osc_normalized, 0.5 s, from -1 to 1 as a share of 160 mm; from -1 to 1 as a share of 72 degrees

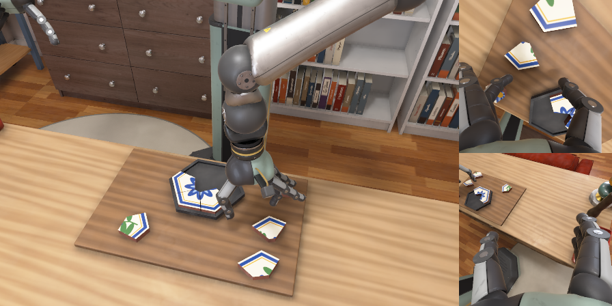R 460 -330 270, 61 46 -64, 60 -80 0, 126, tips 0 -75 145, 23 74 147, 0 74 147, -23 74 147. L 559 284 70, 6 12 -99, 63 -78 -6, 78, tips 0 49 145, 23 -101 131, 0 -47 147, -23 -101 131. Base. Camera 1019 418 693, -66 -27 -70, -37 93 0

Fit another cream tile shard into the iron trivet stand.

[0.000, 0.002, 0.001, 0.000, 0.000, 0.000, -1.00, 0.000, 0.000, 0.000, 0.000, 0.000, 0.000, 0.000, 0.000, 0.000, 0.000, 0.000, 0.000, 0.029, 0.235, -0.029, -0.076, 0.041, 0.449, -0.24, 0.000, 0.000, 0.000, 0.000, 0.000, 0.000, 0.000, 0.000, 0.000, 0.000, 0.000, 0.000, 0.000, 0.000, 0.000]
